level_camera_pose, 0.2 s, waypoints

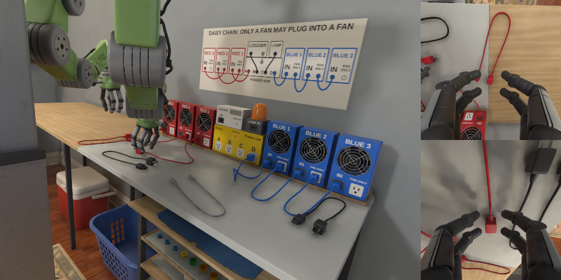R -248 306 962, -15 98 8, -44 0 -90, 37, tips 18 -26 147, 18 26 147, -18 26 147, -18 -26 147. L -437 188 1119, 6 100 7, -75 0 66, 35, tips 18 25 147, 18 -25 146, -18 -25 147, -18 25 146. Base. Camera 344, 2 26 97, 100 -9 0
R438576490485598508456500410037t500500500i500500500m500500500r500500500 L391547530506600507425500566035t500500500i500500500m500500500r500500500 B500500500

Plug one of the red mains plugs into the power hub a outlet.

R438580490484598508456500410037 Lt500501500
